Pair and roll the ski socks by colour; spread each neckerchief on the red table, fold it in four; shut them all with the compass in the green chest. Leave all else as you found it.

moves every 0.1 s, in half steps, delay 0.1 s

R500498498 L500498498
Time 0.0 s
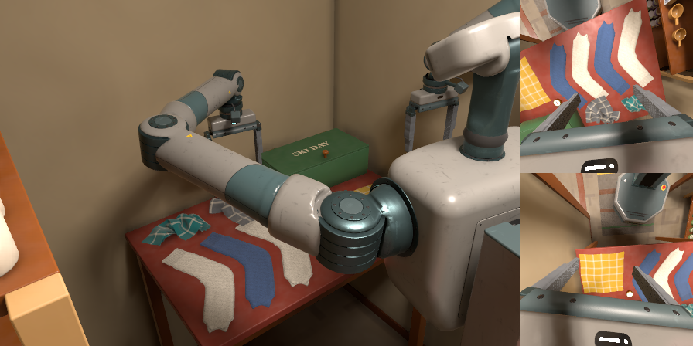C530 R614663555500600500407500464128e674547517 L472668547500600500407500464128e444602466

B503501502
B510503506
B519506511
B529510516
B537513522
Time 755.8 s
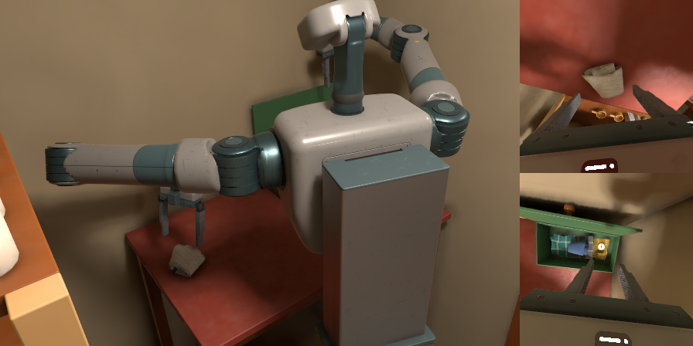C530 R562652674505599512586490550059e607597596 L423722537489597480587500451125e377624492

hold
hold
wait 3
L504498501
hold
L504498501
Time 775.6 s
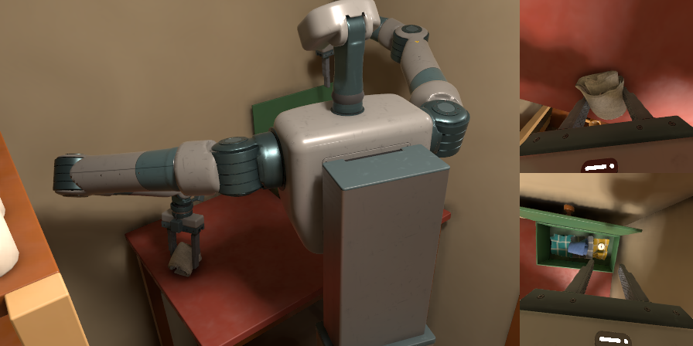C530 R562652674505599512586490550059e607597596 L422744534492598481591500459070e379634493

hold
L500498498500500500497
hold
L502498498502500500497
hold
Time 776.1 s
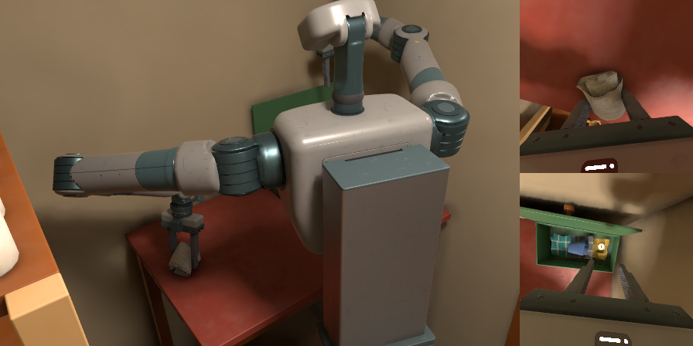C530 R562652674505599512586490550059e607597596 L422744534492598481591499459061e379634493

L502498498500500500497
hold
L500498500500500502497
hold
L502498498500500500497
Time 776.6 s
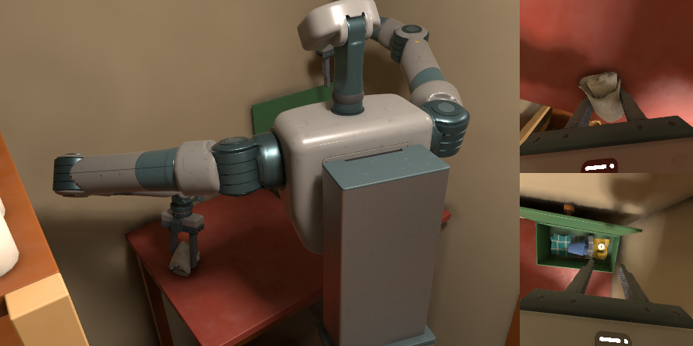C530 R562652674505599512586490550059e607597596 L422744534492598481591500459056e379634493

L502498498500500500500
L502498498500500500497
hold
L502498498500500500497
hold
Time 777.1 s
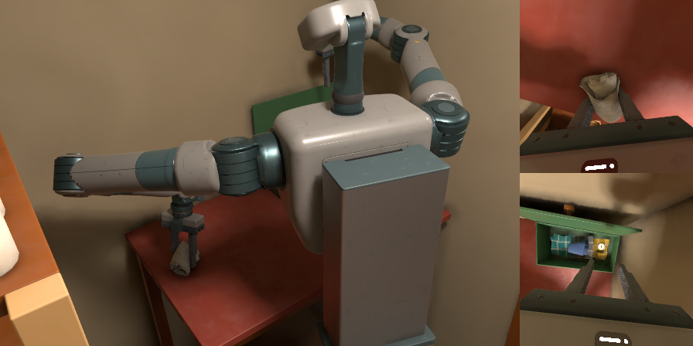C530 R562652674505599512586490550059e607597596 L422744534492598481591500459048e379634493

L500498498500500500497
hold
L500498498500500500497
hold
L502498498500500500497
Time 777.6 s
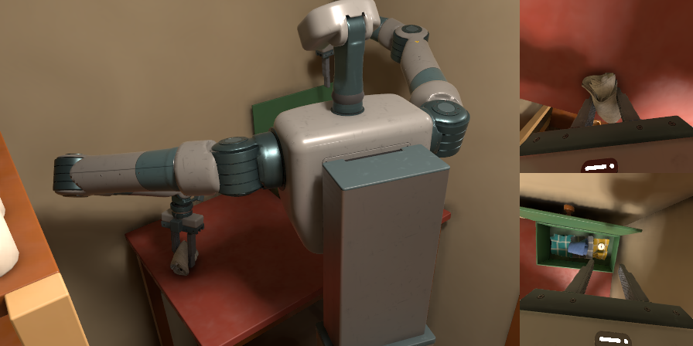C530 R562652674505599512586490550059e607597596 L422744534492598481591500459042e379634493

hold
L502498498500500500497
hold
L502498498500500500497
hold
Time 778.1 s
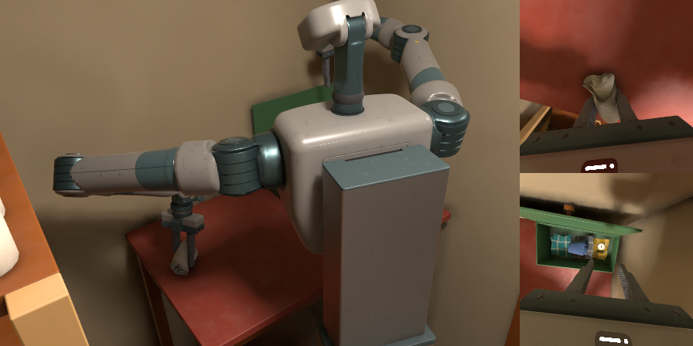C530 R562652674505599512586490550059e607597596 L422744534492598481591500459035e379634493

hold
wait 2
L502488498500502500497
L502476500
L503464503500502502500
L503458503500502502497
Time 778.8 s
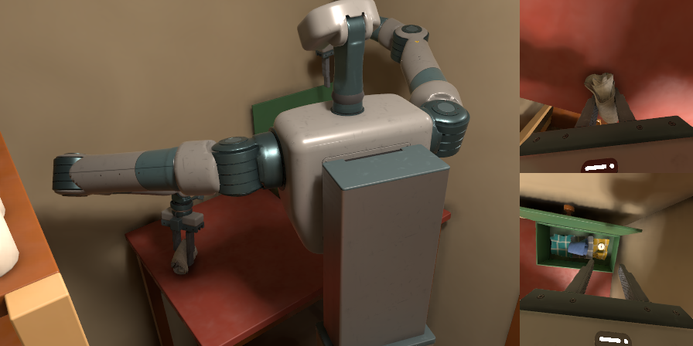C530 R562652674505599512586490550059e607597596 L422743534492598481591500459033e379633493

L503456503
L503454503
L505460503
L504466501e501484506
L504478501
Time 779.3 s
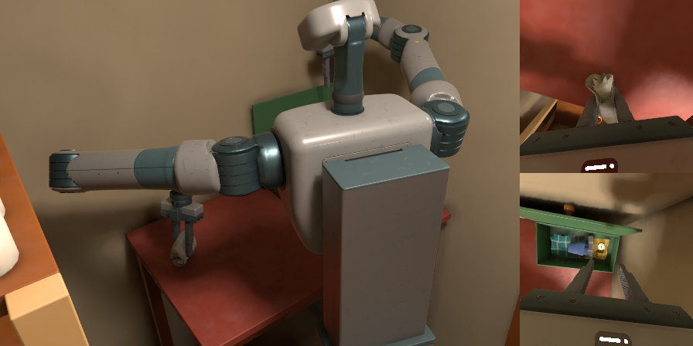C530 R562652674505599512586490550059e607597596 L423734535491598481591500458031e378630492

hold
L502494498
hold
L500498498500502502500
hold
L502498498
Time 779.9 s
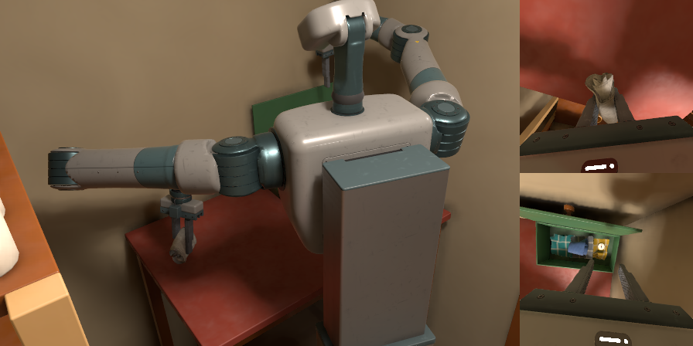C530 R562652674505599512586490550059e607597596 L423732535491598480591500458031e378628492

L502498498500500500500
L506488501
L511474506500502500500
L516456512500504500497
L519444514
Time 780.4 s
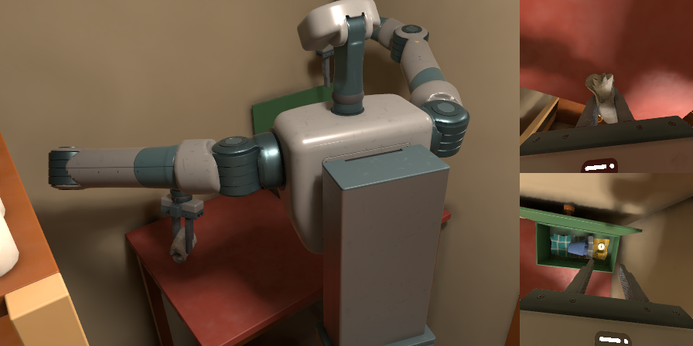C530 R562652674505599512586490550059e607597596 L423731535490598480590500457031e378628492

L523438515498504500500
L527432518498506500500
L530432523500506498500e510472531
L531434525500508498500e509468533
L535438528500508498500
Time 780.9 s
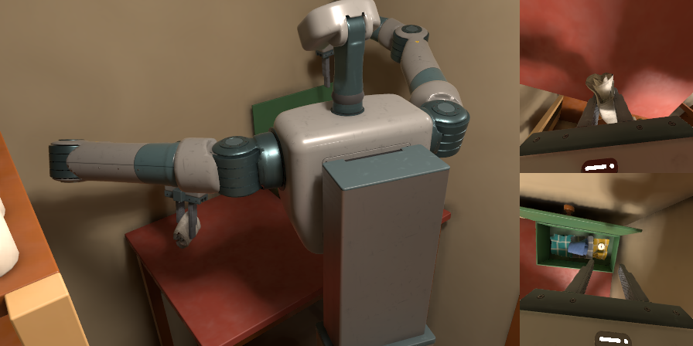C530 R562652674505599512586490550059e607597596 L427720539490598480589500454029e378623496

L540440533500510498500
L548440543500510498500
L554442553502510498500
L562444563503512497500
L567446570503512497500
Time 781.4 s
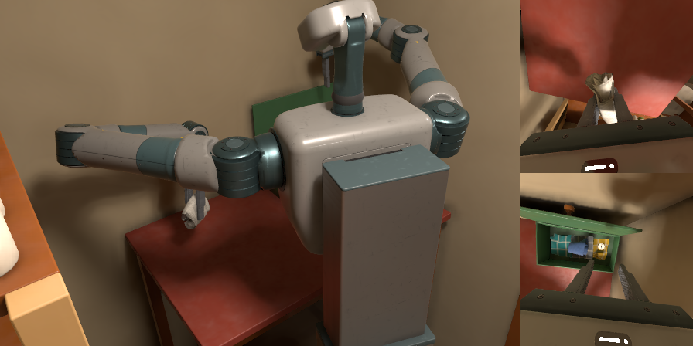C530 R562651674505599512586490550059e607597596 L436706547490598482585499448029e382618505

L571448577505514495500
L575452580505514495500e548474582
L574458582507516495500e552474581
L574464582507516495500
L576470584507516495500
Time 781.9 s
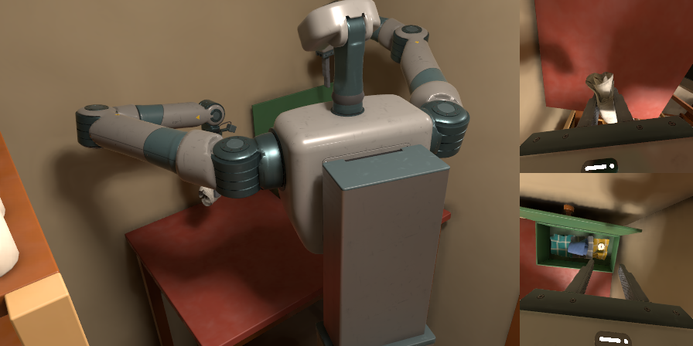C530 R562652674505599512586490550059e607597596 L450696563492599486580498440029e390612521

L576478584507514495500
L576482586509514496500
L576484586509514496500
L577486588511516498500
L578486593511516498500
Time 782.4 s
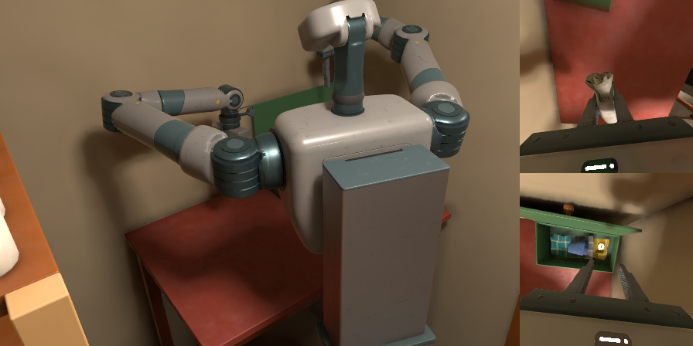C530 R562652674505599512586490550059e607597596 L465692581493599491573499432028e403611536

L580488593511516498500e581496569
L580490595511514498500
L578490595511514498500
L576494594511514498500
L575496596510514500500
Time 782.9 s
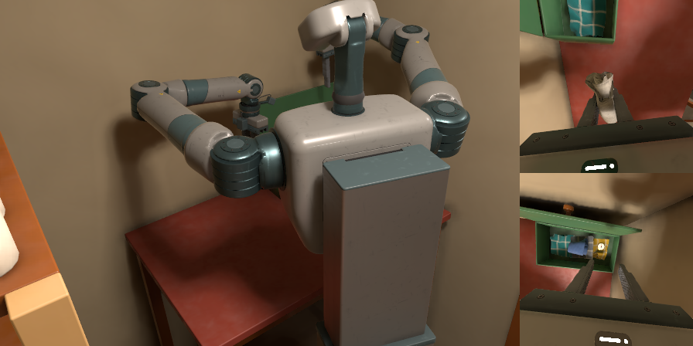C530 R562652674505599512586490550059e607597596 L480690599494600497566502425028e419610550

L575500598510514500500
L576504600508514500500
L576510604508514500500
L576516604508514500500
L572518602508514502500
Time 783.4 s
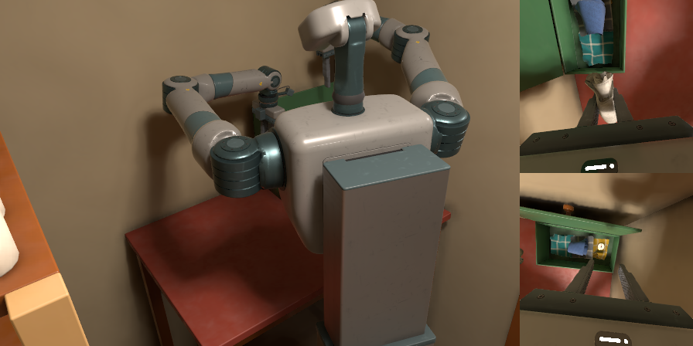C530 R563652674505599512586490550059e608597596 L497690622494600503558506419028e439612561

L566516592508512502500
L556514580508510502500
L541510556506508501500
L520506531
L506500511
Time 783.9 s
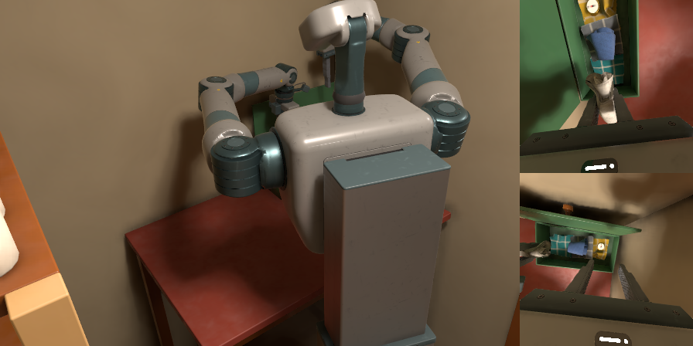C530 R563652674505599512586490550059e608597596 L509694639494600507551509415028e462617568

hold
L497498497502500498500
hold
hold
L498512502502500500500
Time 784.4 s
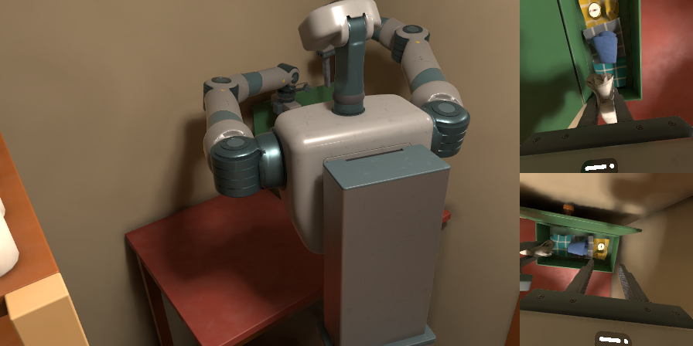C530 R563652674505599512586490550059e607597596 L511694642494599508550510414028e464617568

L494530507503500503500
L494548511505500505500
L493558515505500505500
L493562513505500505500
L493562513505500505500
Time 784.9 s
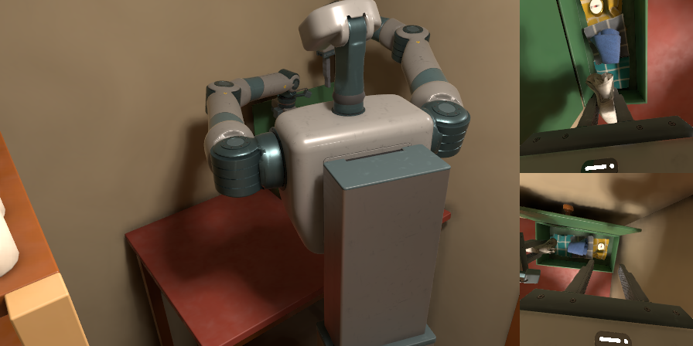C530 R563652674505599512586490550059e608597596 L511701644492599510550513414028e466621569

L492562509503500505500
L492560509503500505500
L494560507
L497560505
L495558503502500502500
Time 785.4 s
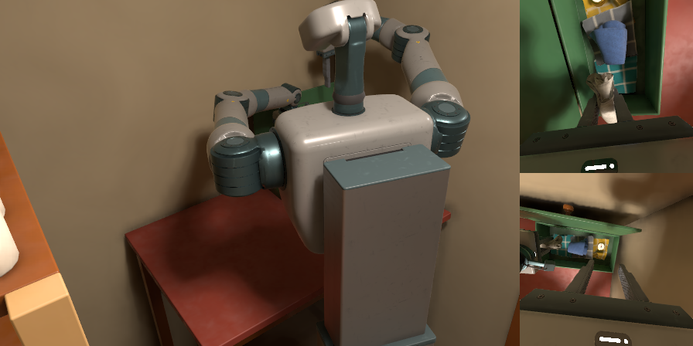C530 R563652674505599512586490550059e608597596 L509714647489599512550516415028e471629569

L496556501
L499552496500502502500
L502548492498500500500
L505542487495500497500
L506538483493500494500
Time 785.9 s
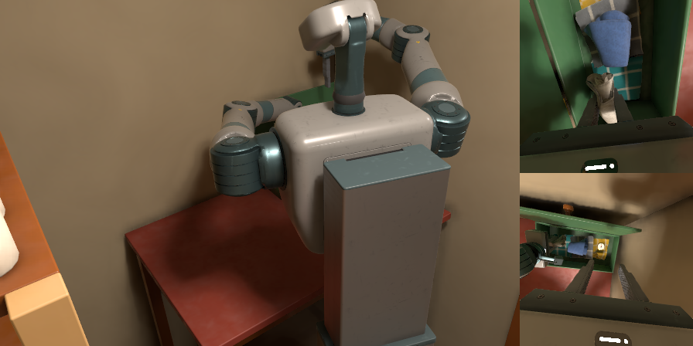C530 R563652674505599512586490550059e608597596 L509726648488599511549516415028e476637568

L506534481493500494500
L507532479493500494500
L508526481493500494500
L508524481493500494500
L506520483493500494500
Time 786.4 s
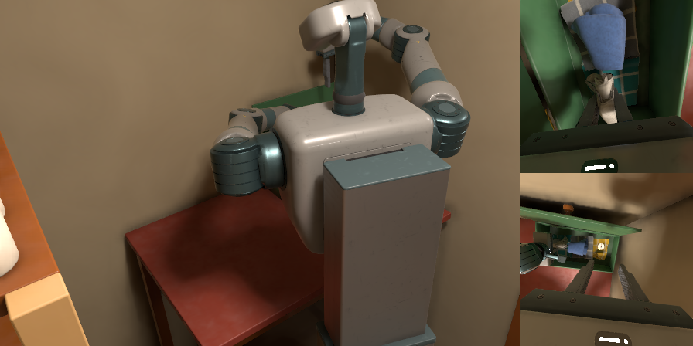C530 R563652674505599512586490550059e607597596 L511733645491599507550510414028e480642567

L503516484
hold
hold
hold
hold
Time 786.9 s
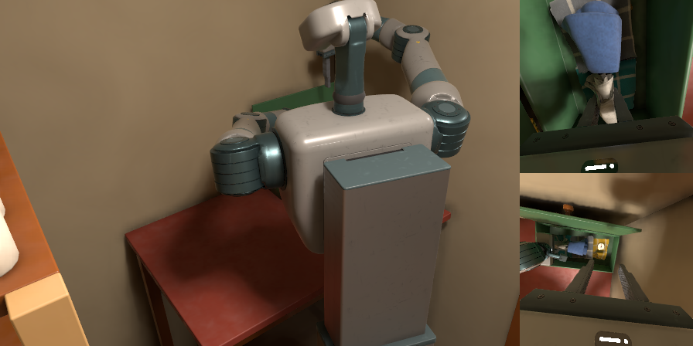C530 R563652674505599512586490550059e607597596 L512737643494600503550506414028e482645566

L499498494498500500500
hold
L499498494
hold
hold
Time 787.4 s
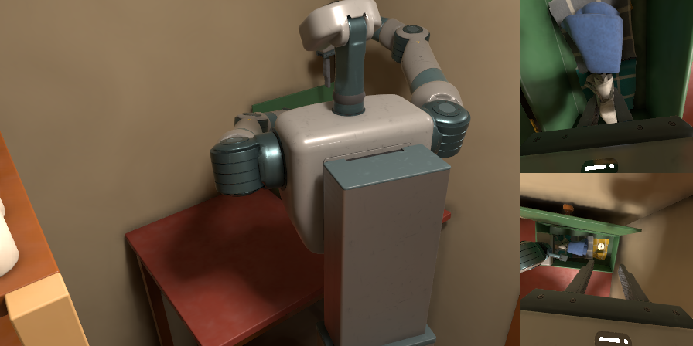C530 R563652674505599512586490550059e607597596 L512738643494600502550505414028e484645566

hold
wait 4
L497496493500500500508
L497496493500500500522
hold
L497494495500500498515
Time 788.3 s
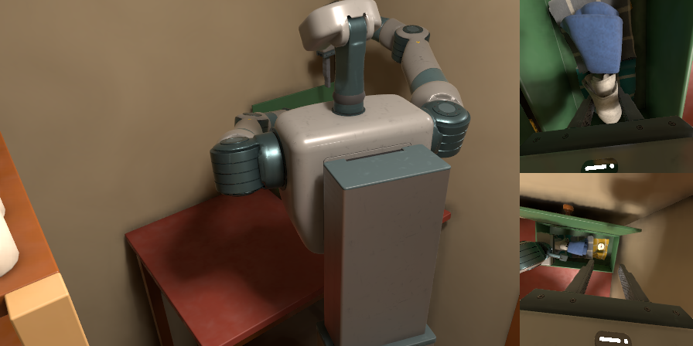C530 R563652674505599512586490550059e607597596 L512738643494600502550505414050e484645566

hold
L497494495500500498515
L499494494
L499494494498500500514
hold
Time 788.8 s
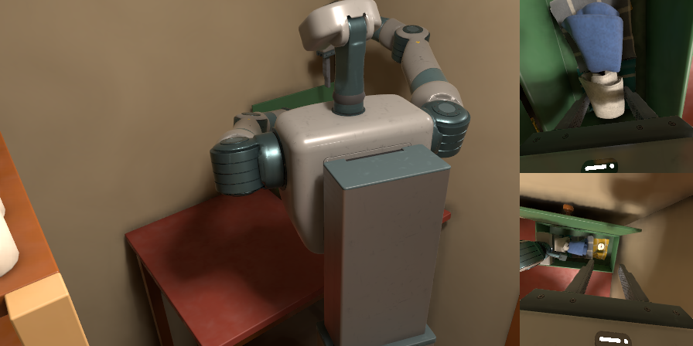C530 R563652674505599512586490550059e607597596 L512737643495600502550504414093e483645566

L497494493498500500511
L495494493
L495492493500500500507
L497492493
L497490493500500500504
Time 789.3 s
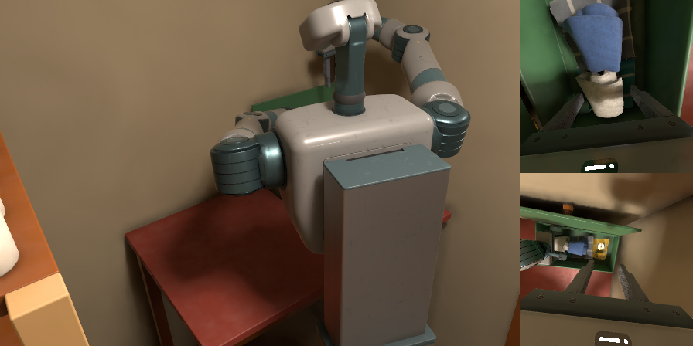C530 R563652674505599512586490550059e607597596 L512737643495600501550503414112e484645566

L499482494
L499470494502500498503
L497452493
L497438493
L497426493502500498500
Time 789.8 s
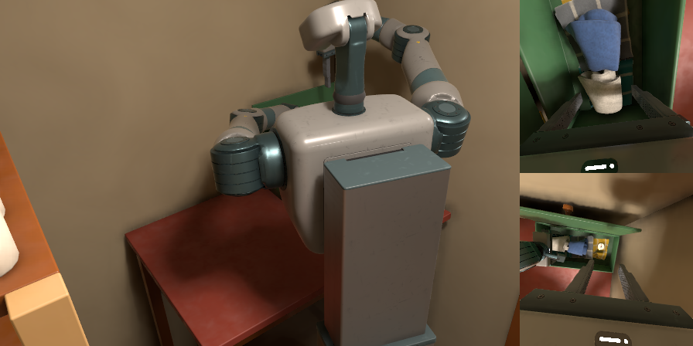C530 R563652674505599512586490550059e607597596 L512732643495600502550504414119e480642567

L500422492
L499416494504500499500
L502410492504500499500
L502404490506500501500
L503402488506500501500
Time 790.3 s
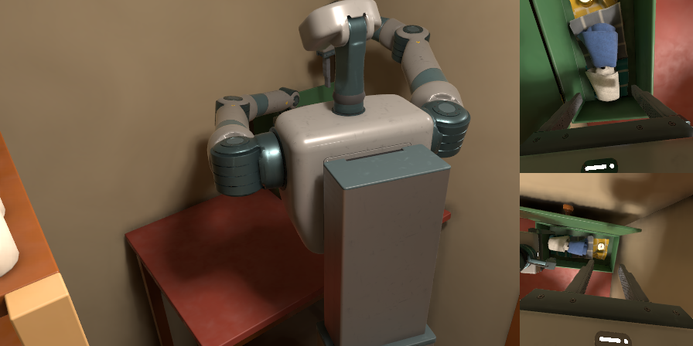C530 R563652674505599512586490550059e608597596 L512715643495600504550506414119e471632568

L503408488508500502500
L503422488506500501500
L500448492
hold
hold
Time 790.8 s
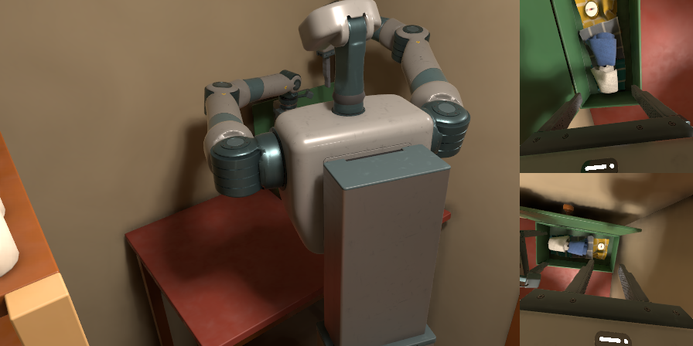C530 R563652674505599512586490550059e608597596 L513699641494599509550511414119e464621568

hold
hold
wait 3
L497498495
L495498495
hold
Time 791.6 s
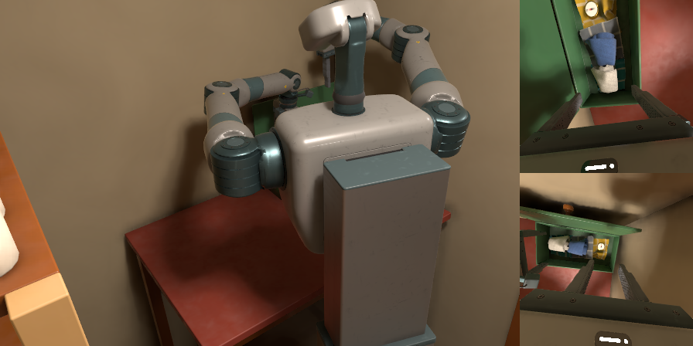C530 R563652674505599512586490550059e608597596 L513699641494599508550510414119e464620568

hold
hold
hold
L498478502503500503488
L494460507507500504471
L493440513509500504500
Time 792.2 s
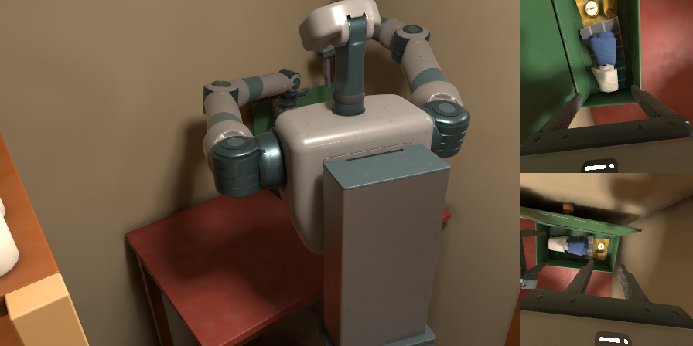C530 R563652674505599512586490550059e608597596 L512698641494599509550511414102e463620568

L490430516511500504483
L492424519513500507500
L491420521513500507487
L491422521513500507500
L489424522513500507491
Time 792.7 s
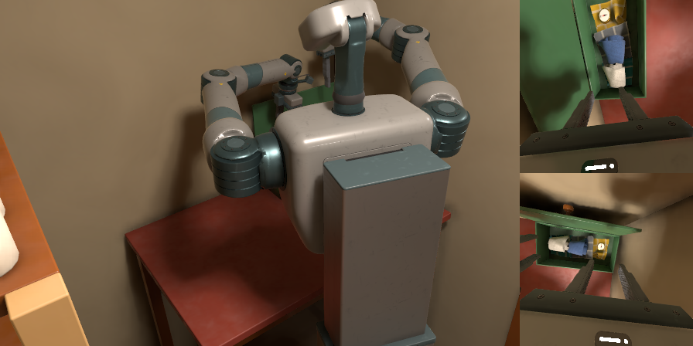C530 R563652674505599512586490550059e608597596 L511685645490598516550519415060e463612568

L485428521515500507500
L485432521516500510492
L483434521516500510500
L483436521518500510494
L483438523518500510500
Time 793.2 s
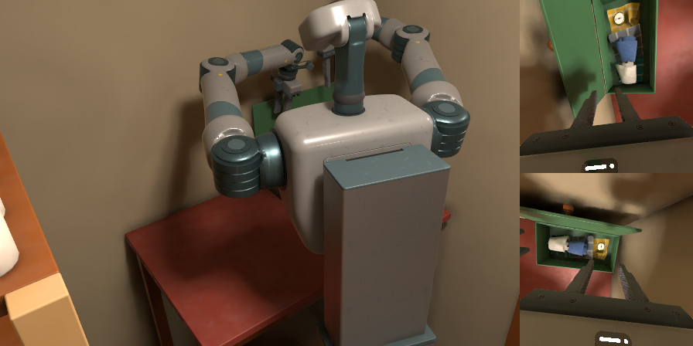C530 R563652674505599512586490550059e608597596 L508670651484595527548532418037e463603567

L482444525518500510500
L482452525516500510500
L482462525515500507496
L480472526513500507500
L479478530511500506500
